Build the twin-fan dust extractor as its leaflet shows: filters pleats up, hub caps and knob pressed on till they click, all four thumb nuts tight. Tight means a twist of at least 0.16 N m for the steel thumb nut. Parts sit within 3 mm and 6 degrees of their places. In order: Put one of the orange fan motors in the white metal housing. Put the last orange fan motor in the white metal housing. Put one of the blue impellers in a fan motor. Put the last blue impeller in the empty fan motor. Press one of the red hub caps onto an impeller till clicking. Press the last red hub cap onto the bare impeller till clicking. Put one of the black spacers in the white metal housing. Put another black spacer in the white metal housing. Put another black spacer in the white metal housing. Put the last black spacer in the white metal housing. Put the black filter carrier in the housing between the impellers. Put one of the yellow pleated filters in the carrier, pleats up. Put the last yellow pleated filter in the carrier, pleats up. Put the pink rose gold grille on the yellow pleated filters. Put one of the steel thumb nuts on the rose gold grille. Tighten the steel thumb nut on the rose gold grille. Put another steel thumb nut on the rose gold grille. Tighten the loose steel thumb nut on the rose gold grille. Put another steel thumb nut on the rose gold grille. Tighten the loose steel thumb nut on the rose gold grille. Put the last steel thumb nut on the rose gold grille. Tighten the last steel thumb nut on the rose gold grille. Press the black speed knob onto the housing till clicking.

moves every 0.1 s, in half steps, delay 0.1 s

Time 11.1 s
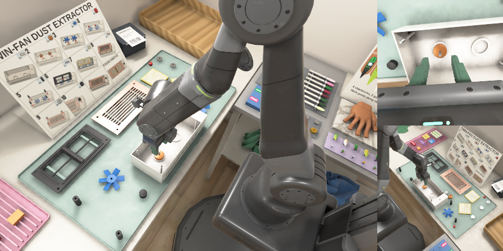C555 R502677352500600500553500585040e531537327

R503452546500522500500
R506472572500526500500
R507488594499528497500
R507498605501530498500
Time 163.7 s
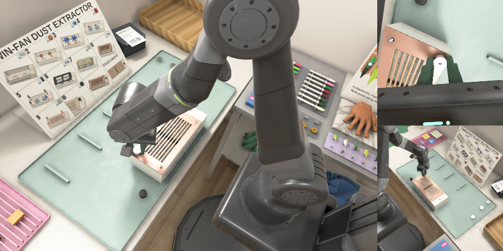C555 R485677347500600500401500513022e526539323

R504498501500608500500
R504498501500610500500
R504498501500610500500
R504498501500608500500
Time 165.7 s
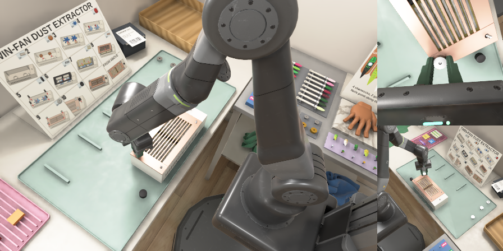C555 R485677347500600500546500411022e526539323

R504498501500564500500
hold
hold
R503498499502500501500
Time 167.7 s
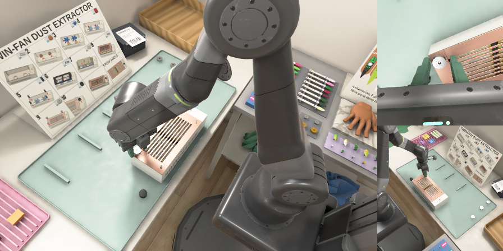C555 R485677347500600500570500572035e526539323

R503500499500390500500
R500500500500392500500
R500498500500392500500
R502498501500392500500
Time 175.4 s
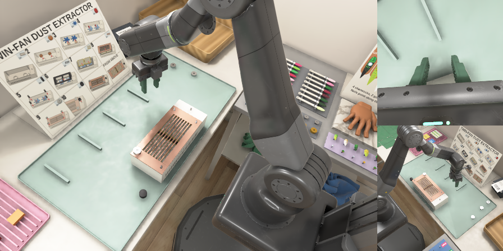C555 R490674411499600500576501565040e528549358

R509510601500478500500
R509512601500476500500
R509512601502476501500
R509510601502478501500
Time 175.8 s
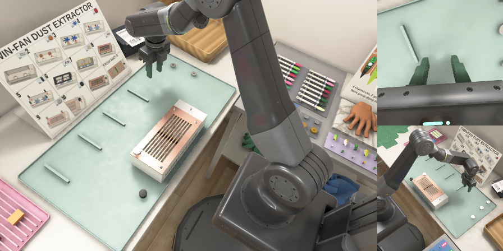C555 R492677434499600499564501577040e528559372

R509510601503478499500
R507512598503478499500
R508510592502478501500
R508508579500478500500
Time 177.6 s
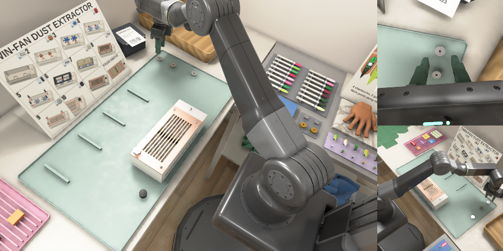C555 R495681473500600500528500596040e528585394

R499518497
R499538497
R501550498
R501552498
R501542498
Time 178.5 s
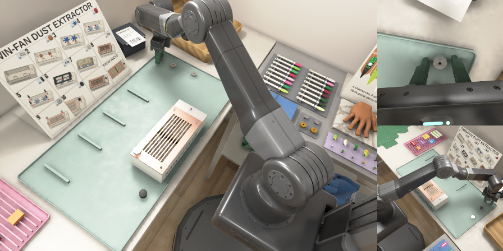C555 R495696473500600500528500596040e526593397

R501496496500500500469
hold
R501498498
hold
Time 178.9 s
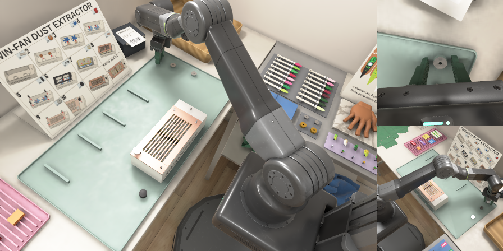C555 R495696473500600500528500596040e526593397

hold
hold
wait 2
R501478496500496500500
R501458490500488500500
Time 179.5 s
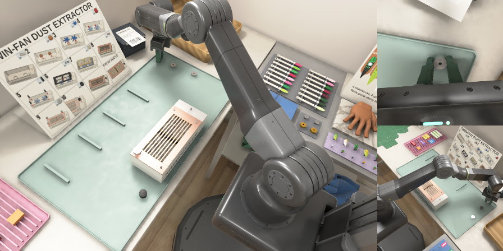C555 R495696473500600500528500596022e526593397

R506452470500478500500
R511458451500470500500
R513466439500466500500
R513474433501464498500
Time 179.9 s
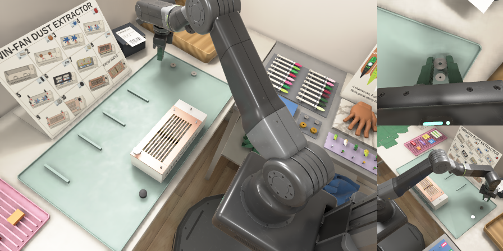C555 R497686466499600500510500600022e528583393

R514478431501464498500
R514478431500464500500
R516478431498464499500
R516478431498464499500
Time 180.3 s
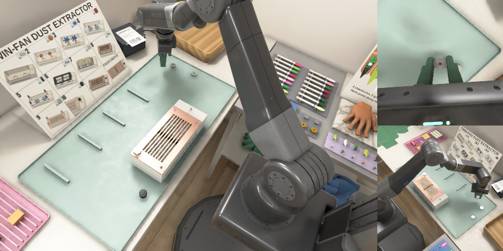C555 R500682451500600500482500598022e530569384

R513478433500464500500
R515476433500466500500
R516478431500466500500
R514478431500464500500
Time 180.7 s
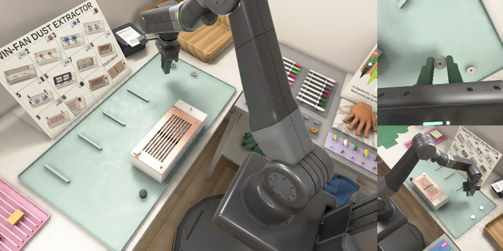C555 R503678437500600500457500590022e532558375

R514478431500464500500
R514478431498464499500
R516478431498466499500
R515478433500466500500
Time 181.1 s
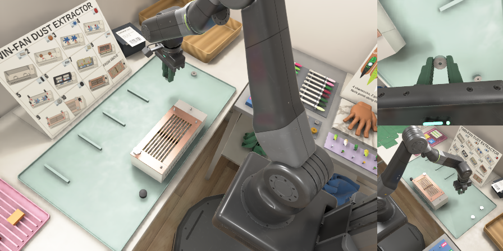C555 R506673422500600500434500575022e535549366

R513480433500464500500
R516482431500464500500
R516484431500464500500
R517486429498466499500
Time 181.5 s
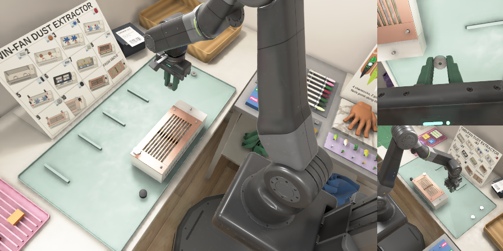C555 R509669407500600500416500555022e539542356

R514490431498466499500
R514492437500464500500
R512492449500464500500
R509492463498468499500
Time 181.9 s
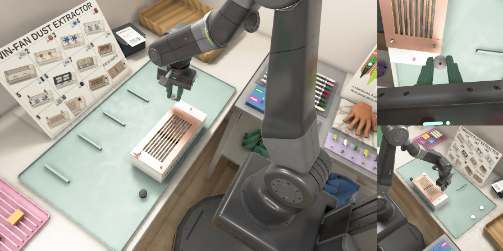C555 R512667393500600500405500530022e542536347

R505496480498480499500
hold
hold
hold
hold
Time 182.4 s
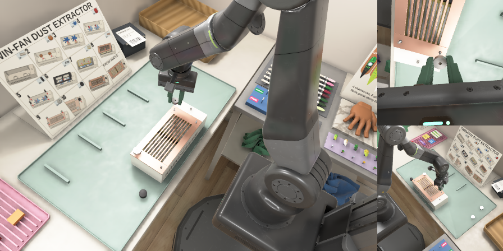C555 R512667390501600499402501518022e544535344

hold
hold
R502500501
hold
R503498499
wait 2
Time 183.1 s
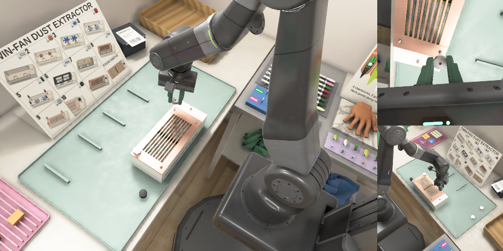C555 R512667390501600499402501518022e544535344

R501514498
R501528498501500503500
R500538500
R502538501
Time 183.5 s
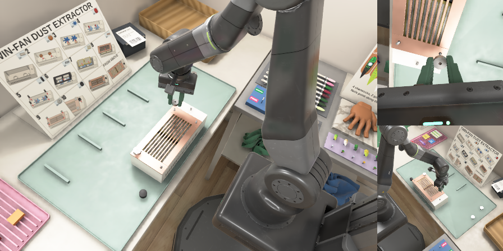C555 R512670390500600500402500518022e542536345

R503530499
R503520497
R501510498
R501502498
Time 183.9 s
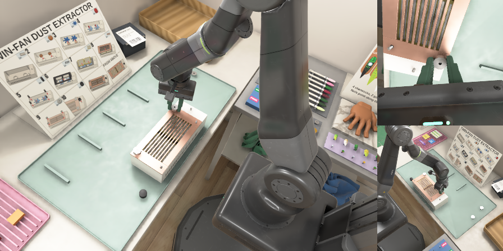C555 R512677390500600500402500518022e538539349

hold
hold
R501502498500544500500
R501502498500590500500
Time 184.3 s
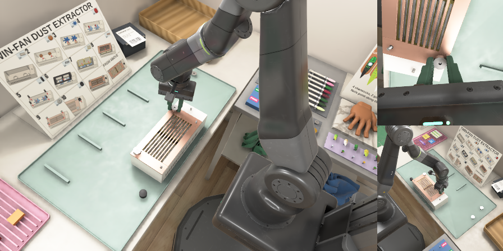C555 R512677390500600500403500522022e538539349

R501502498500608500500
R501502498500610500500
R501502498498612499500
R501502498498606499500
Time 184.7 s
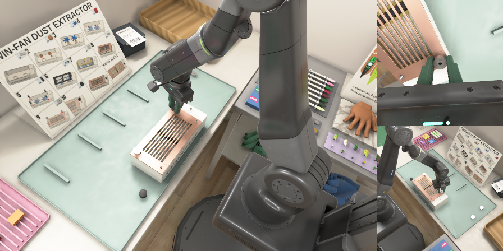C555 R512677390500600500448500585022e538539349

R501502498500580500500
R501502496500552500500
R501502496500540500500
R501502496500538500500
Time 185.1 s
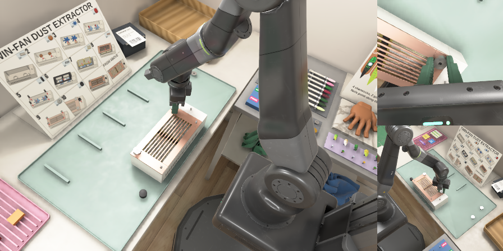C555 R512677390500600500499500600022e537539349

R501502496500538500500
R501502496500542500500
R501502496500568500500
R501502496497594501500
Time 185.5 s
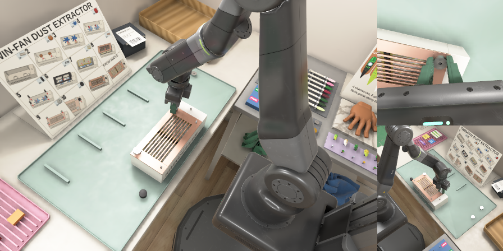C555 R512677390500600501530500595022e537539349

R501502496497608501500
R501500496500610500500
R501500496500610500500
R501500496500612500500
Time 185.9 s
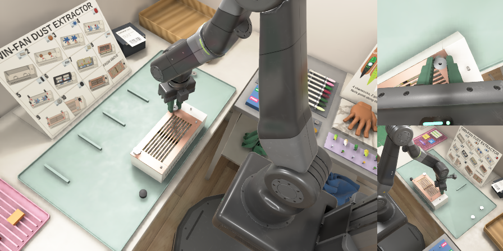C555 R512677390500600500589500545022e537539349

R501500496500612500500
R501500496500610500500
R501500496499610502500
R501500496499610502500
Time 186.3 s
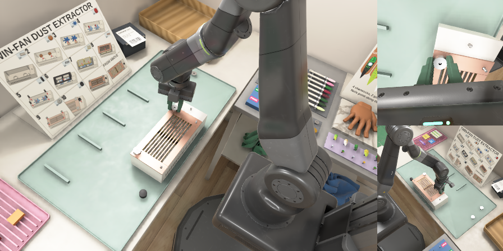C555 R513677390500600500594500465022e537539349

R501500496498610499500
R499500496498610499500
R499500496500612500500
R499500496500612500500
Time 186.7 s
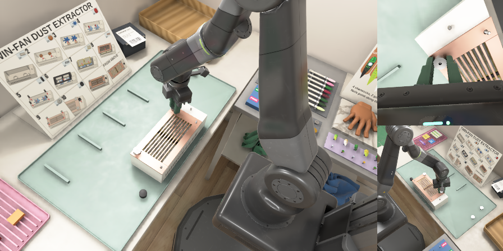C555 R513677390500600500538500408022e537539349

R499500497499610502500
R499500497499602502513
R501500498500564500500
R501500498500524500500
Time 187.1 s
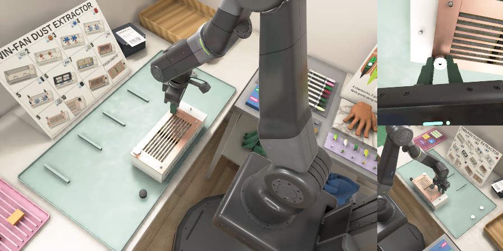C555 R513677390500600500464500407022e537539349

hold
hold
R501498498
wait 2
R501498498500456500500
R501498498500410500500
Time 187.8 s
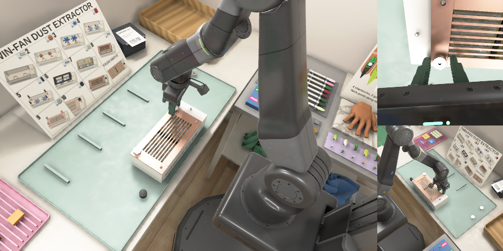C555 R512677390500600500460500408035e537539349

R501500498500392500500
R503500499500390500500
R503498499500390500500
R503498499500392500500
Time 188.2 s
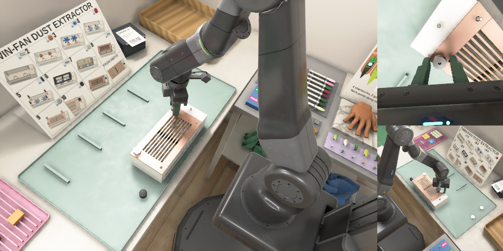C555 R512678390500600500532500405035e537540349

R501500498499392502500
R501500498499392502500
R501498498500392500500
R503498499500392500500
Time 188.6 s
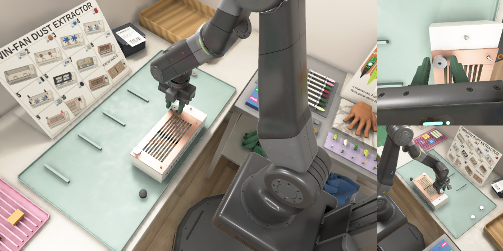C555 R512678390500600500591500459035e537539349

R502498501500390500500
R502498501502390501500
R501500498502392501500
R501500496500392500500
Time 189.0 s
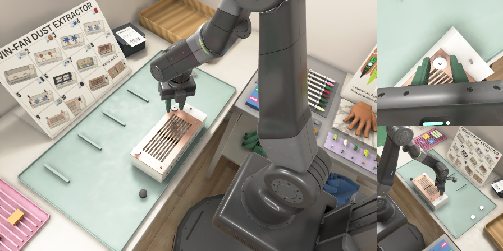C555 R512677390500600500592500539035e537539349

R501498498500392500500
R500498500500392500500
R501498498500392500500
R503500499500390500500
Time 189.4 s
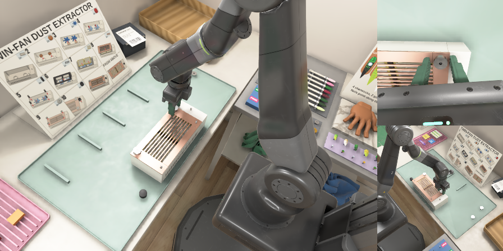C555 R512677390500600500534500594035e537539349

R503500499500390500500
R501498498502392501500
R501498498502392501500
R503498499500392500500
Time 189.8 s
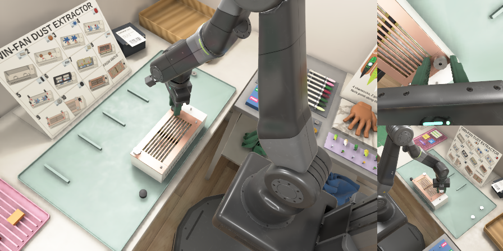C555 R512677390500600500454500589035e537539349

R503500499500392500500
R501500498500392500500
R501498498500390500500
R500498500500390500500
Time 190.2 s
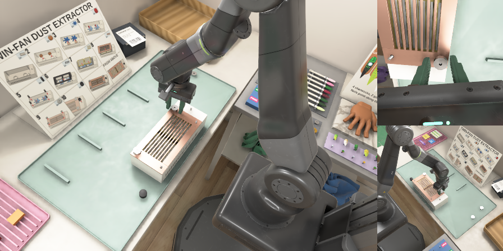C555 R513678390500600500404500527035e537540349

R503498499499392502500
R503498499499400502500
R501498498502436501500
hold
